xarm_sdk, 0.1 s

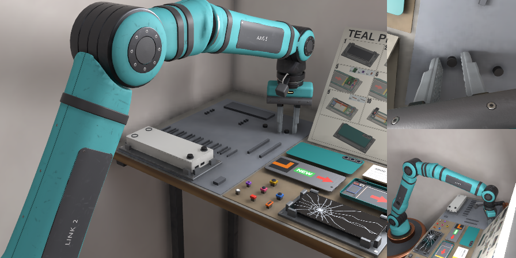R 750 -490 817, 0 0 -100, 9 100 0, 26. Camera -405 -367 1337, 90 10 -41, 10 -100 -2
arm.set_servo_cartesian([749.7, -490.5, 816.9, 179.9, 0.1, 174.7])
arm.set_gripper_position(201)

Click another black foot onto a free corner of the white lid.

arm.set_servo_cartesian([750.1, -490.0, 817.3, 179.9, 0.0, 174.7])
arm.set_gripper_position(0)
